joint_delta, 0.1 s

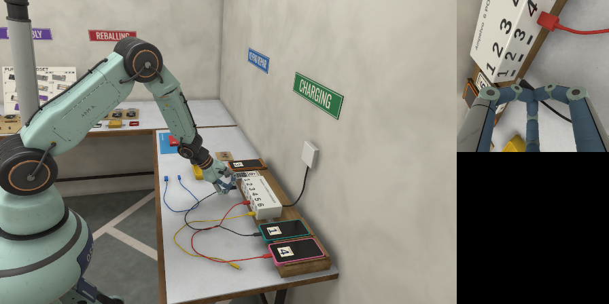R joints -26 41 110 55 -21 146, 549 210 53, 60 1 -80, -80 0 -61, 1, tips 0 -7 132, 8 4 133, -9 4 133. Torso joints 285. Base. Camera 298 -700 708, 23 86 -46, 97 -23 5

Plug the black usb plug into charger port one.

R502505492502501496499t500502499i495498496m505498496 B500500500
